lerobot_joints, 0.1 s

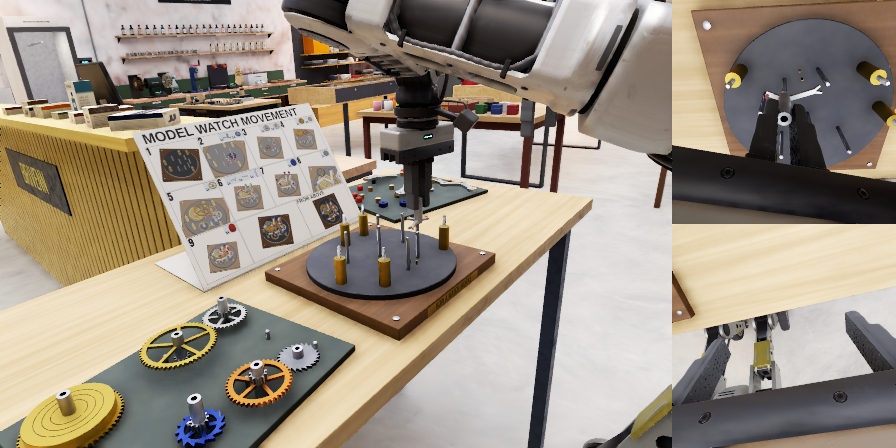R joints 122 69 -105 123 -72 97 -126, 345 -274 211, 0 0 -100, 0 -100 0, 110. L joints 111 18 -111 99 -71 74 -122, 417 36 134, 0 0 -100, 27 96 0, 12. Torso joints 424. Base. Camera 33 614 363, 66 -66 -36, -72 -68 -7
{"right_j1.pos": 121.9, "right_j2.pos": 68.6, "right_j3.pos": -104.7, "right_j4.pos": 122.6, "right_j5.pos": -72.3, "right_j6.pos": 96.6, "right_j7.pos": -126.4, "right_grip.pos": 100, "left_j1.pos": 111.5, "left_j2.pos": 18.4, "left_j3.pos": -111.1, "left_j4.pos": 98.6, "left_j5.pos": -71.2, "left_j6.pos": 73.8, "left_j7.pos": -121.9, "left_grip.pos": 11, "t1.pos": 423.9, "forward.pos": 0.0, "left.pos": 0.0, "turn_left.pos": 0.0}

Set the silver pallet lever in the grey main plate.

{"right_j1.pos": 121.9, "right_j2.pos": 68.6, "right_j3.pos": -104.7, "right_j4.pos": 122.6, "right_j5.pos": -72.3, "right_j6.pos": 96.6, "right_j7.pos": -126.4, "right_grip.pos": 100, "left_j1.pos": 110.4, "left_j2.pos": 18.1, "left_j3.pos": -111.7, "left_j4.pos": 98.5, "left_j5.pos": -72.3, "left_j6.pos": 73.0, "left_j7.pos": -121.7, "left_grip.pos": 0, "t1.pos": 423.9, "forward.pos": 0.0, "left.pos": 0.0, "turn_left.pos": 0.0}
